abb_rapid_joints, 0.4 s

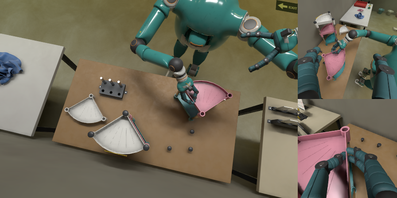R joints 86 33 -42 103 -120 67 -64, 542 116 280, 41 69 -59, 82 -57 -9, 0, tips 0 -8 144, 12 4 146, -12 6 146. L joints 95 79 4 108 -58 99 -75, 347 206 578, 41 -70 -58, -86 -51 0, 126, tips 0 75 145, 12 -74 147, -12 -74 147. Torso joints 443. Base. Camera 817 -18 1208, -19 -10 -98, -41 91 -1
T_ROB_R: MoveAbsJ [85.6,32.7,-41.9,102.8,-119.6,66.7,-64.1], vmax, fine, tool0;
T_ROB_R: g_MoveTo 0.0;
T_ROB_R: Set_thumb [0.0,-7.7,144.4];
T_ROB_R: Set_index [11.5,4.4,145.6];
T_ROB_R: Set_middle [-11.5,6.4,145.8];
T_ROB_L: MoveAbsJ [94.6,79.2,4.3,107.6,-58.3,99.2,-74.5], vmax, fine, tool0;
T_ROB_L: g_MoveTo 126.1;
T_ROB_L: Set_thumb [0.0,75.1,145.4];
T_ROB_L: Set_index [11.5,-74.1,146.5];
T_ROB_L: Set_middle [-11.5,-74.1,146.5];
Set_torso [442.5];
Set_base [0.0,0.0,0.0];

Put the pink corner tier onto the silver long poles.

T_ROB_R: MoveAbsJ [84.6,32.5,-42.6,103.3,-121.1,66.2,-63.4], vmax, fine, tool0;
T_ROB_R: Set_thumb [0.0,28.3,116.5];
T_ROB_R: Set_index [11.5,-25.0,127.1];
T_ROB_R: Set_middle [-11.5,-23.5,126.0];
